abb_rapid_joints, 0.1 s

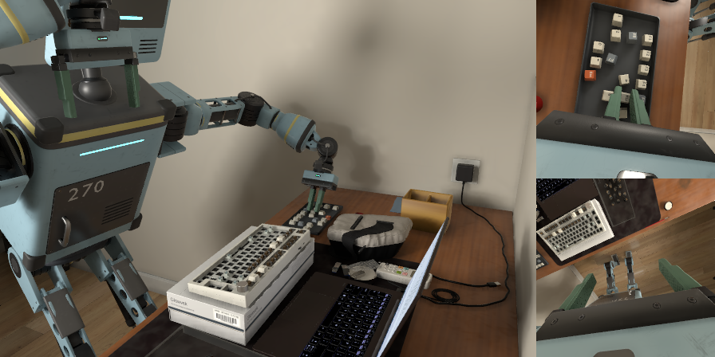R joints 157 32 -78 95 -53 115 -105, 400 -149 1216, 1 0 -100, 0 -100 0, 110. L joints 98 91 -94 77 -52 73 -111, 361 588 771, 5 -49 -87, -99 -10 0, 16. Torso joints 361. Base. Camera 1073 -561 1319, -59 75 -31, 79 61 -2
T_ROB_R: MoveAbsJ [157.2,32.1,-78.1,95.1,-53.0,115.2,-105.0], vmax, fine, tool0;
T_ROB_R: g_MoveTo 110.0;
T_ROB_L: MoveAbsJ [97.8,91.5,-94.1,77.2,-52.3,72.7,-111.5], vmax, fine, tool0;
T_ROB_L: g_MoveTo 16.0;
Set_torso [361.2];
Set_base [0.0,0.0,0.0];

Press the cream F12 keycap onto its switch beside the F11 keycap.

T_ROB_R: MoveAbsJ [157.2,32.2,-78.1,95.2,-53.0,115.2,-105.0], vmax, fine, tool0;
T_ROB_L: MoveAbsJ [98.4,92.3,-93.0,78.8,-53.2,73.4,-109.6], vmax, fine, tool0;
T_ROB_L: g_MoveTo 14.0;
Set_base [0.0,-0.1,0.0];
